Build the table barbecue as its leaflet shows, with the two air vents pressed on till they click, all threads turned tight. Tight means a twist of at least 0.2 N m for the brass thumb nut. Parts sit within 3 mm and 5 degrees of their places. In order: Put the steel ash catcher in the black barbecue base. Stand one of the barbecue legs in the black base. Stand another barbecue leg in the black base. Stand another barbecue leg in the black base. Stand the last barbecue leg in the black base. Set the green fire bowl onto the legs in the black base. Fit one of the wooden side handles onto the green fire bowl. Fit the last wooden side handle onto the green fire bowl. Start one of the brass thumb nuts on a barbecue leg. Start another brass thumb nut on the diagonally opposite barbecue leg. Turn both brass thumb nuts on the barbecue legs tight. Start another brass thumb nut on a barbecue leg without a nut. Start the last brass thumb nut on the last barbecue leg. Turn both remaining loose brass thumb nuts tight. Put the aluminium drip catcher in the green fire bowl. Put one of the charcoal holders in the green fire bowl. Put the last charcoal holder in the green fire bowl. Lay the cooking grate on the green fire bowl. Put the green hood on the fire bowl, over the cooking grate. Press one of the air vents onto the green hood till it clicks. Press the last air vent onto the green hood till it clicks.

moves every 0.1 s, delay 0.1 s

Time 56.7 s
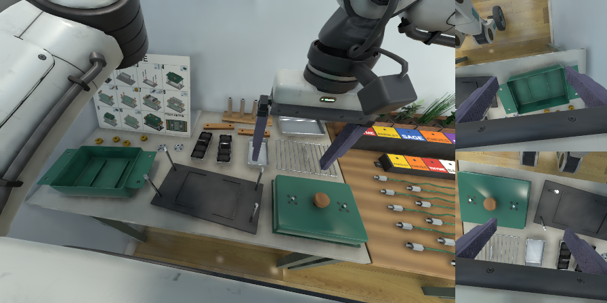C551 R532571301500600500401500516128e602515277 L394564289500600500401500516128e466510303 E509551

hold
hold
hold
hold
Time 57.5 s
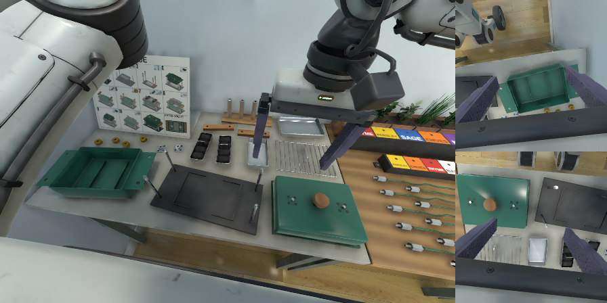C551 R533572304499600498403500526128e603516279 L394564290500600500401500516128e466510305 E509551

R508516533494536503500
R509517535494539505460
R509517536495540506460
R509517537496539506460e504509499
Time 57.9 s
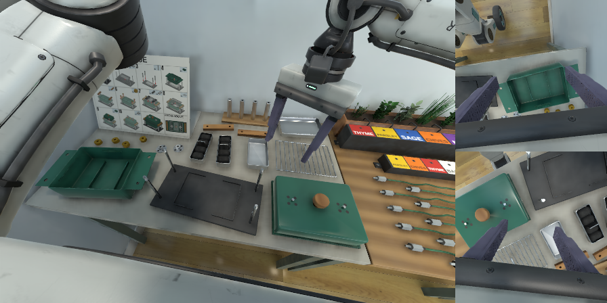C551 R537579318490599490432500573088e603521280 L394564290500600500401500516128e466510305 E509551

R508517537497539507460
R508517538498539507460
R509517539499539507470
R509517540501539508500
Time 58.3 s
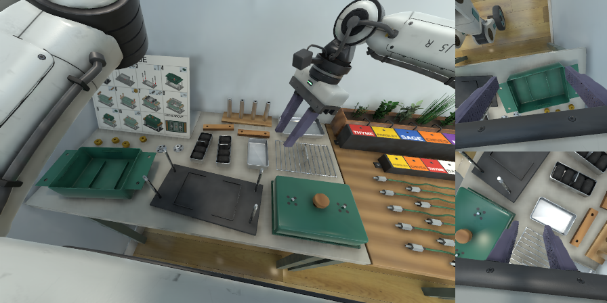C551 R540586335475597495485501599047e604526280 L394563290500600500401500516128e466510305 E509551

R509517540502540508500
R510517541503540508500
R510517541504539507500
R512517542505539506500
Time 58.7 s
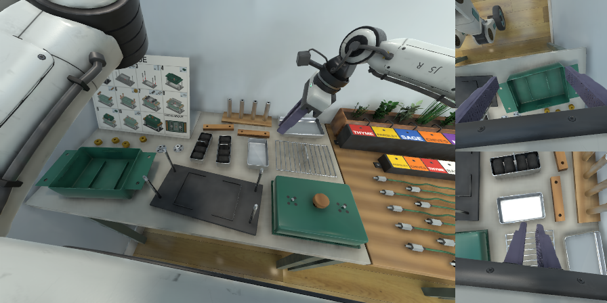C551 R545594353467593515544501590018e607531279 L394563290500600500401500516128e466510305 E509551

R513518542506540506500e500502500
R513518541507540505500e497502502
R513518541508539504500e490504508
R514519540508539503500
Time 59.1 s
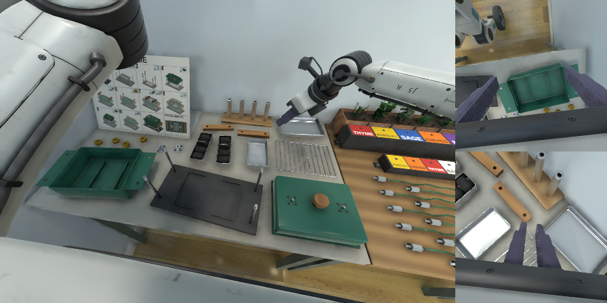C551 R551602371477588541587500549018e606534279 L394564290500600500401500516128e466510305 E509551

R514519538508538502500
R512517531507531501500
R509515523506523500500
R505509512504513499500
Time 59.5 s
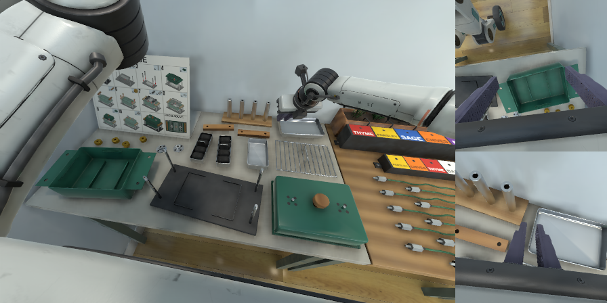C551 R557610386499583556600501500018e597537285 L394564290500600500401500516128e466510305 E509551

hold
hold
R499499500
R499502500
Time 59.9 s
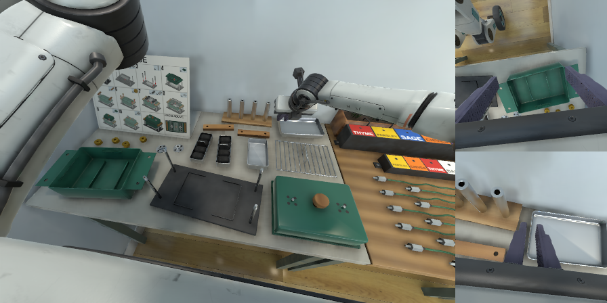C551 R557612388504582558600500493018e594538287 L394564290500600500401500516128e466510305 E509551

R500512500
R501522499
R501523499499500500500
R500517500500500500482
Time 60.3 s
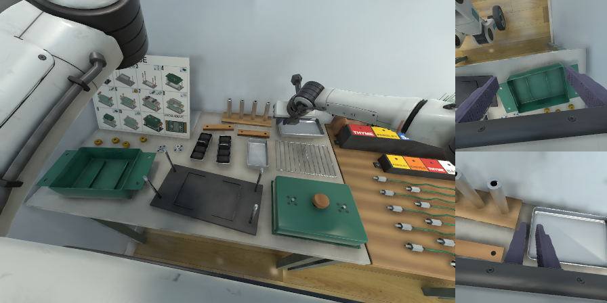C551 R558618387504582557600500493018e593541287 L394564290500600500401500516128e466510305 E509551

R499511500
R500505500
hold
hold
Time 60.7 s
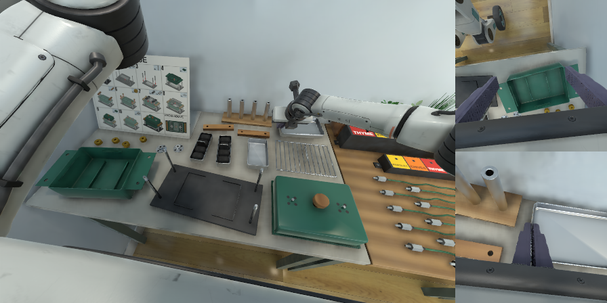C551 R558622387504582557600500493002e592544288 L394564290500600500401500516128e466510305 E509551

hold
R496486493
R490472484
R481467470e515475494
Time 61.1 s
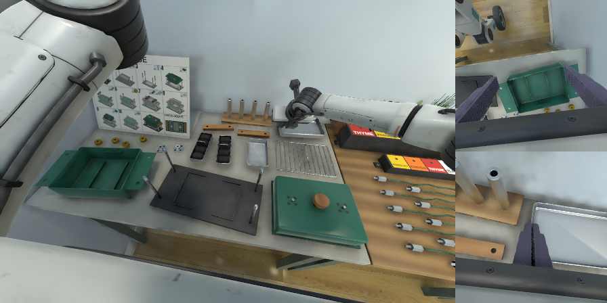C551 R556618385504582558600500493002e593543287 L394564290500600500401500516128e466510305 E509551

R472471457
R468476451
R467479449499499500500
R466482448499497500500e503484497
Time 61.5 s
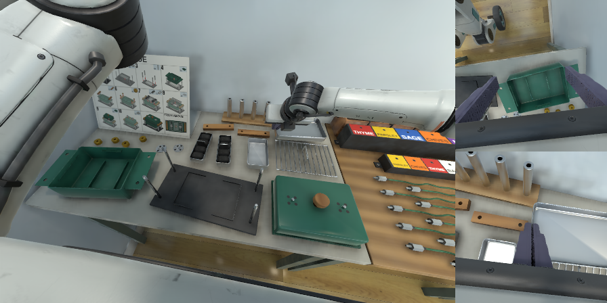C551 R544606367504582558600500493002e599533284 L394563290500600500401500516128e466510305 E509551

R466484448499493500500
R465487450499480499500
R466490454500466499500
R470493461500458500500e525493480
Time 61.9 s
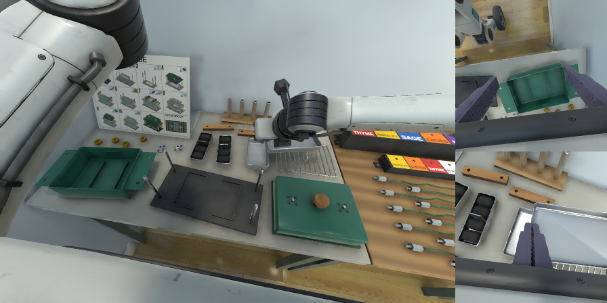C551 R529600345492582557599500515002e602528282 L394563290500600500401500516128e466510305 E509551

R474494467499456500500e523492480
R478495472499458500500e516491484
R481497475500461500500e510491489
R484497478501463500500e505495494
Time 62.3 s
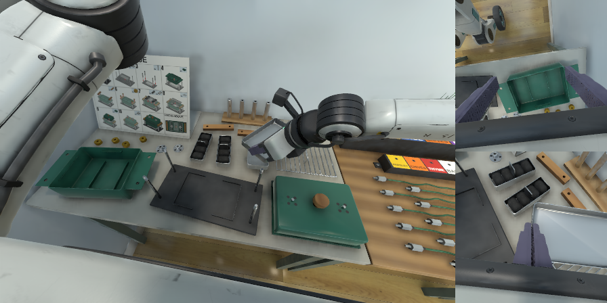C551 R519598331459582540571501571002e612525274 L394564290500600500401500516128e466510305 E509551

R486498479501464500500e502506499
R488498480501464499500e499519504
R489499478501461499500
R489500477501459500500
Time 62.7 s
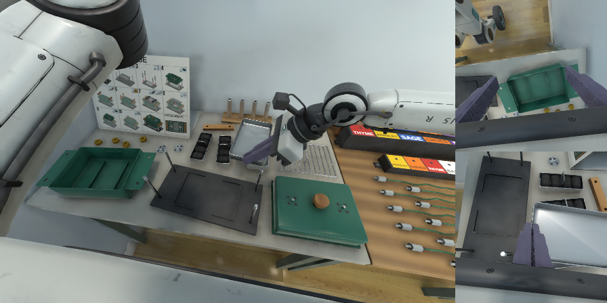C551 R513598321445582512523501597002e613528273 L394564290500600500401500516128e466510305 E509551

R489501477501457501500
R491502477501456500500
R493503477501456500500
R494503479501457500500
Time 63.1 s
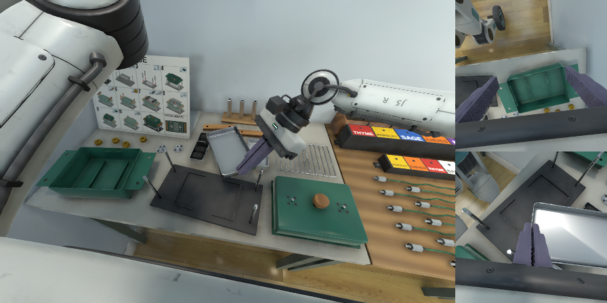C551 R509599311448582476459501591002e605537280 L394564290500600500401500516128e466510305 E509551

R495505480501457500500e459503522
R496508482501457500500e455503520
R498514485501460501500e455506517
R499521488501467501500
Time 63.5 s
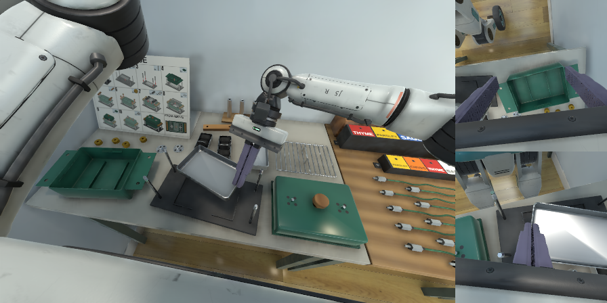C551 R506602303473581448412501547002e586540290 L394564290500600500401500516128e466511305 E509551

R500527494501482500500
R500527498
R501517500501500501500
hold
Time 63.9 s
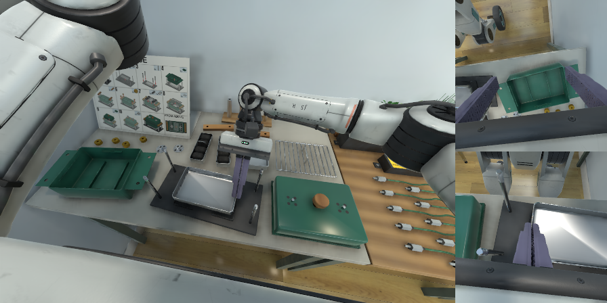C551 R506613300486582444403501526002e575545293 L394564290500600500401500516128e466510305 E509551

hold
R499499500
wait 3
R499500500
hold
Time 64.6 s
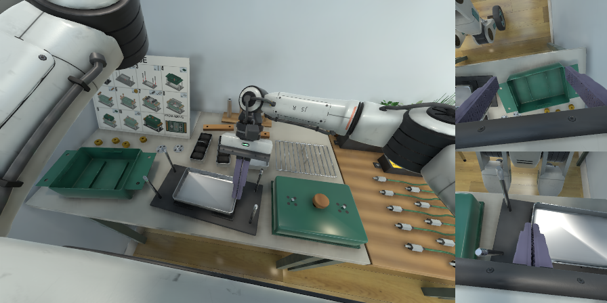C551 R506613300486582445403500526002e576545293 L394564290500600500401500516128e466510305 E509551

hold
R500500500500500501500
R499506500
R499513501499500502500
R499515501
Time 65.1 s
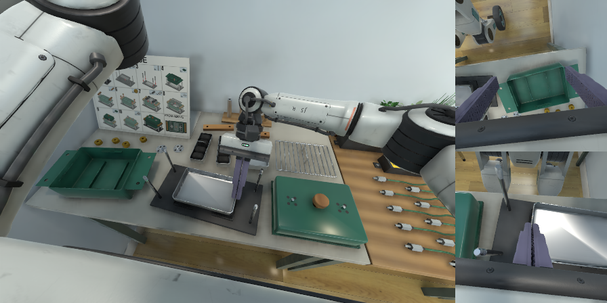C551 R506614300485582445403500526002e575546293 L394564290500600500401500516128e466510305 E509551

R500513501
R500508500
hold
hold
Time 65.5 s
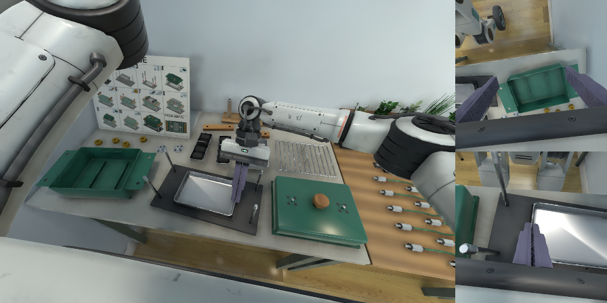C551 R506619300484581444403499526002e574549293 L394564290500600500401500516128e466510305 E509551

hold
R501501500500500500511
hold
hold
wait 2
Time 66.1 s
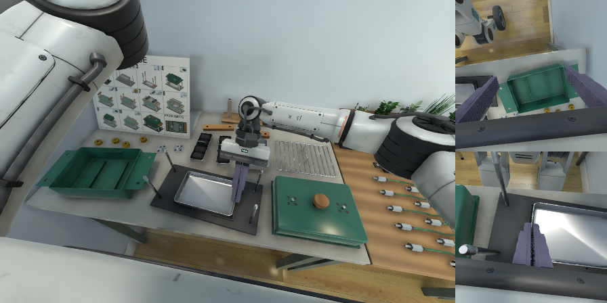C551 R506619300485582444403499526012e574549293 L394564290500600500401500516128e466511305 E509551

hold
R499491500
R500476500
R501461503500502500500
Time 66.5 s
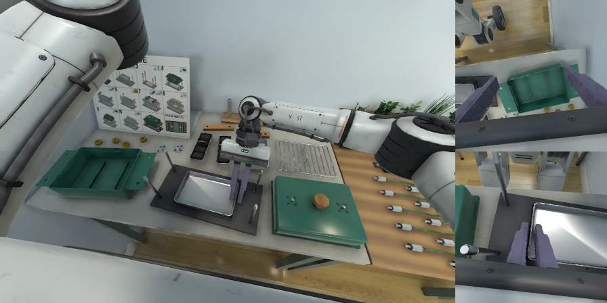C551 R506618300484581444403499526013e575549293 L394564290500600500401500516128e466510305 E509551

R501449507500506500500
R503444514500512500525e513470499
R506444525500521500500e518469496 Le500501500
R509450536500529500500
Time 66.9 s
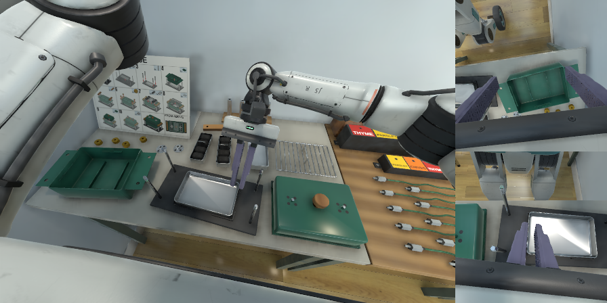C551 R507598304479582446406499535013e579538293 L394564290500600500401500516128e466511305 E509551

R512460546500537500500
R513471552500541500500
R515481555500543499500
R516489556500544499500
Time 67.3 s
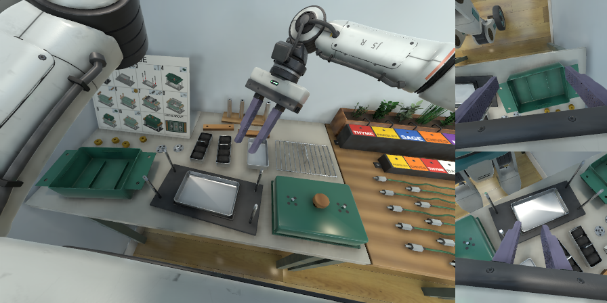C551 R511579323455582464437499577038e589529289 L394563290500600500401500516128e466510305 E509551

R517495556500544500500e519490489
R518500557500544500500e514490491
R520503557500544499500
R521506556500543499500
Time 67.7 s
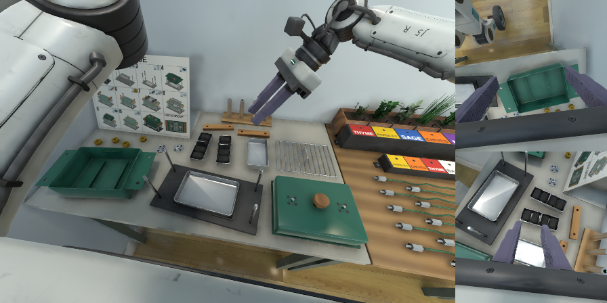C551 R519576347443582499498500600038e597525285 L394563290500600500401500516128e466510305 E509551

R521509556500543499500
R522512556500544499500
R523515555500544499500
R524517554500544499500
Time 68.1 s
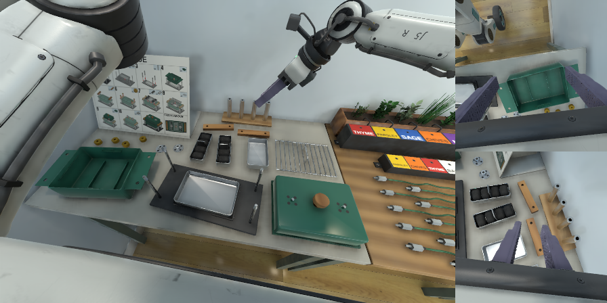C551 R528579372455583532560501580038e596522285 L394563290500600500401500516128e466510305 E509551

R525520553500544498500
R522521547500539498500
R517521537500531499500
R511516523501521499500
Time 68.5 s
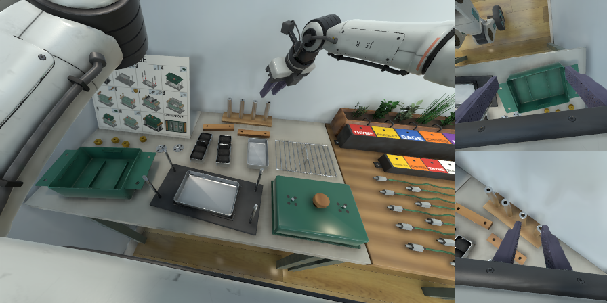C551 R539587394484584551596501529038e580522291 L394563290500600500401500516128e466510305 E509551

R505508509
hold
hold
R499501500500500500500
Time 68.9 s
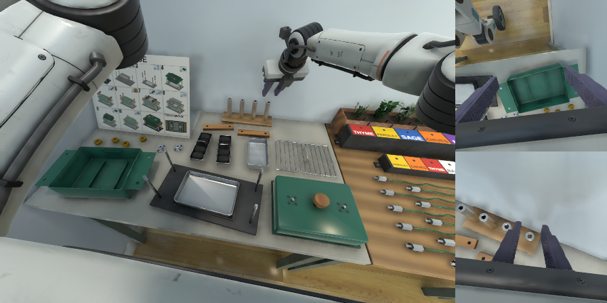C551 R542591401494584554599500511038e571525294 L394563290500600500401500516128e466510305 E509551

hold
hold
hold
R500512499
R500524498
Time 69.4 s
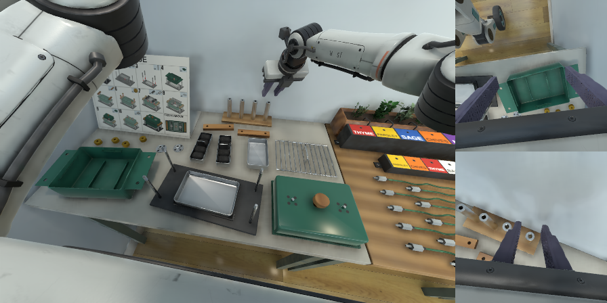C551 R542591401494584554599500511038e571525294 L394563290500600500401500516128e466510305 E509551

R501530499
R501528500
R500523500
R500517500500500500462
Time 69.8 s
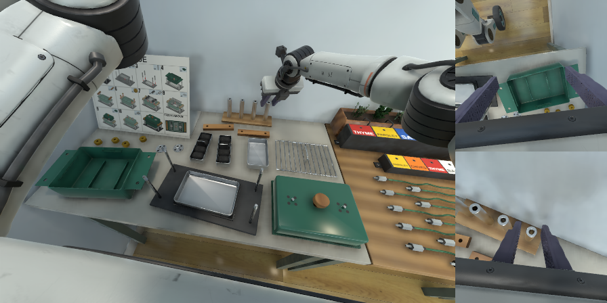C551 R542604400494584554599500511038e571531294 L394563290500600500401500516128e466510305 E509551

R500510500
hold
hold
R500500500
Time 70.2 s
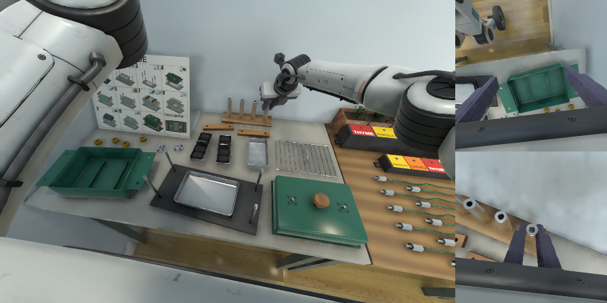C551 R542607400494584554599500511018e571534295 L394563290500600500401500516128e466510305 E509551

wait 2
R500486499500499500500
R498472495500497500500
R494469480500488500500e528470492
R490475465500479500500
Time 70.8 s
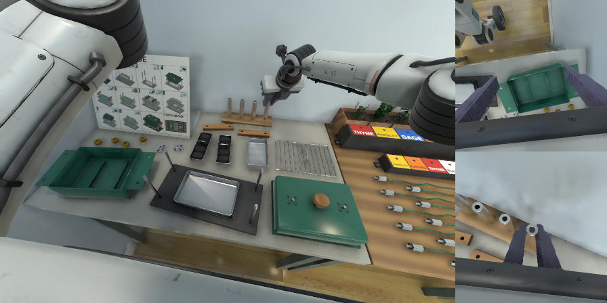C551 R541600398492584554599500515018e573530294 L394563290500600500401500516128e466510305 E509551

R487477453499472500500
R484477444499467500500
R482477439499464500500
R482477436499463501500
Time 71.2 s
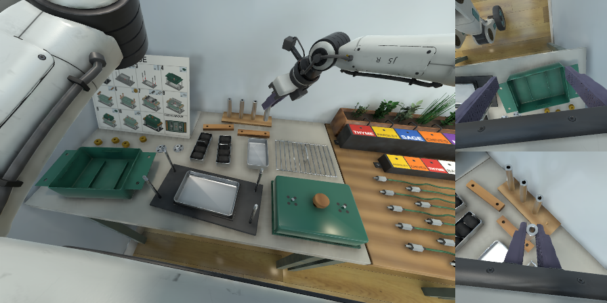C551 R536590377471584546583499555018e593519285 L394563290500600500401500516128e466510305 E509551

R483477435499462501500
R484478435499462501500
R484480434499462500500e517501486
R485481433499461500500
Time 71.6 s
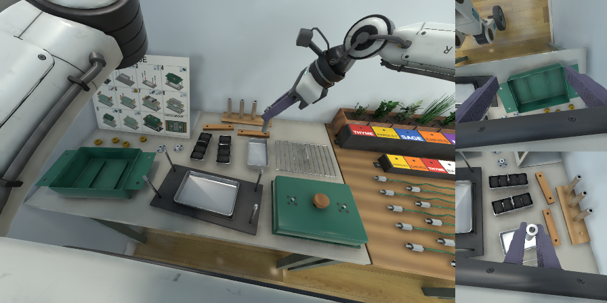C551 R529580349451584523542499591018e608520276 L394563290500600500401500516128e466510305 E509551

R485481433499461500500
R487482433499462500500
R489486439499465500500
R491493450498471500500e498500502
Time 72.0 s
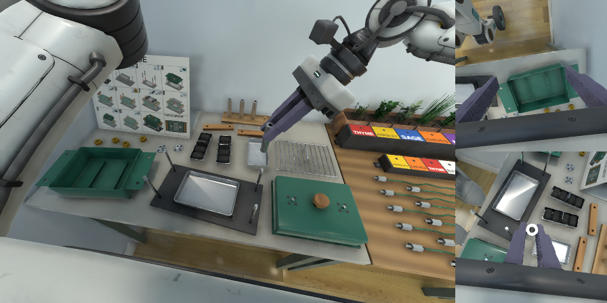C551 R523572320446584494487499599018e612520272 L394563290500600500401500516128e466510305 E509551

R494498467498481500500e497499503
R497499485499491501500
R499500496
hold
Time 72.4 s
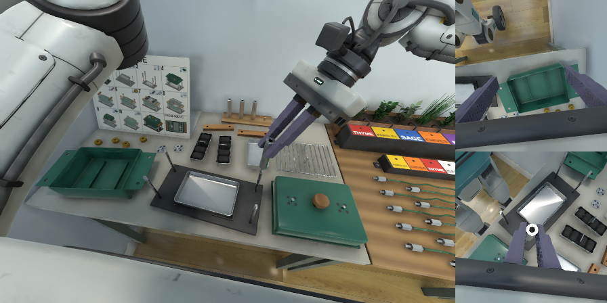C551 R521571308449584480464500593018e612520273 L394564290500600500401500516128e466510305 E509551

hold
R500505500500500499500
R500510500
R500512500
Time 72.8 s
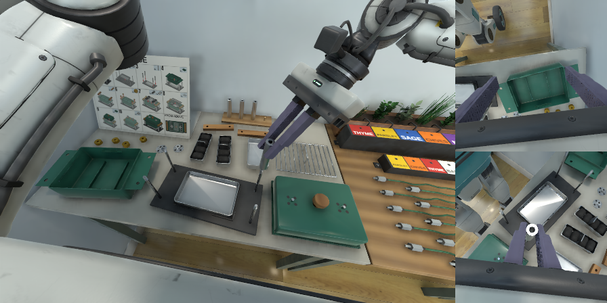C551 R521573309450584480464501593018e611521273 L394564290500600500401500516128e466511305 E509551

R500511500
R500507500
hold
hold
